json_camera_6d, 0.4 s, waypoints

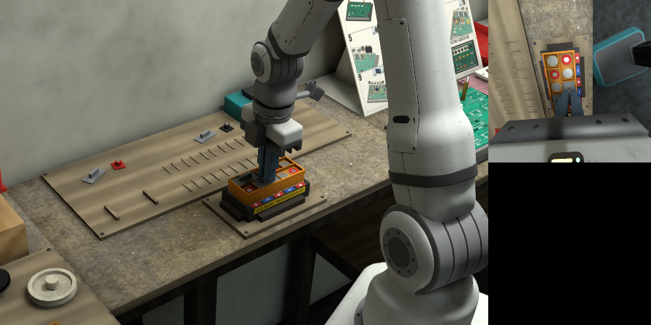R 40 20 1355, -6 82 57, 62 48 -63, 5. Camera 848, 5 -83 -56
{"arm": {"position": [0.040, 0.020, 1.355], "rotation": [0.786, -0.312, 0.534, 0.616, 0.476, -0.628], "gripper": 0.005}}

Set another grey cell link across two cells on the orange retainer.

{"arm": {"position": [0.040, 0.021, 1.356], "rotation": [0.786, -0.312, 0.534, 0.616, 0.476, -0.628], "gripper": 0.020}}
